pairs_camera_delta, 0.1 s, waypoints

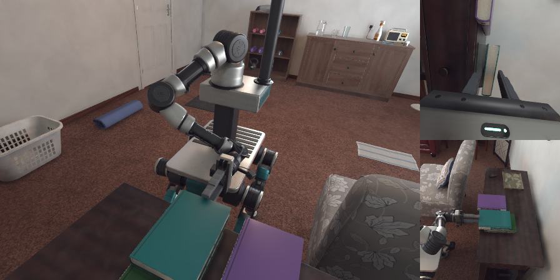R -11 178 696, -41 46 -79, 6 -85 -52, 46. Camera 1267, 6 -85 -53

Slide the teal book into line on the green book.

position x=+10 y=-27 z=+6 rotation rx=-0.1 ry=+0.1 rz=+0.1
